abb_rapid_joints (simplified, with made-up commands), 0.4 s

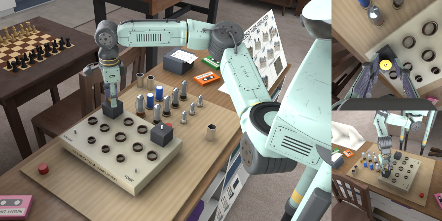R joints 50 112 -93 86 112 -88 165, 780 -50 135, 0 0 -100, -77 63 0, 36. Torso joints 603. Base. Camera 170 595 785, 40 -67 -62, -84 -54 4
MoveAbsJ [50.0,112.3,-93.0,86.4,112.3,-88.5,165.0], v10, fine, tool0;
g_MoveTo 36.1;
Set_torso [602.8];
Set_base [0.0,0.0,0.0];

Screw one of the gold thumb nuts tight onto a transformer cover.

MoveAbsJ [49.7,109.1,-89.7,85.9,109.0,-91.9,125.8], v40, fine, tool0;
Set_base [-0.2,-0.1,0.0];
